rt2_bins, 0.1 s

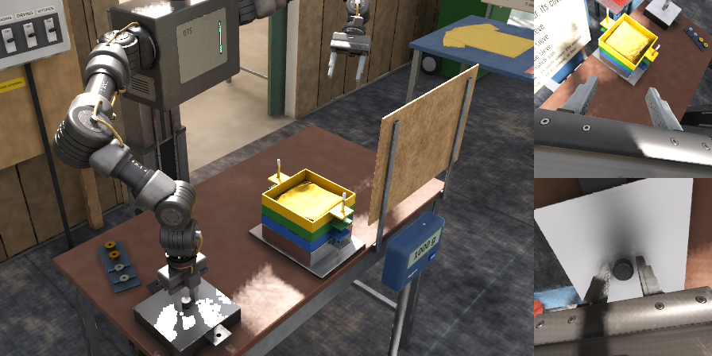R 470 -503 64, 0 0 -100, 16 99 0, 37. L 488 209 399, 20 -67 -71, -96 -28 0, 71. Base. Camera 1163 -1184 1049, -47 69 -55, 82 57 1

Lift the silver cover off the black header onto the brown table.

0 128 128 128 128 128 128 255 128 128 128 128 128 128 90 128 128 128
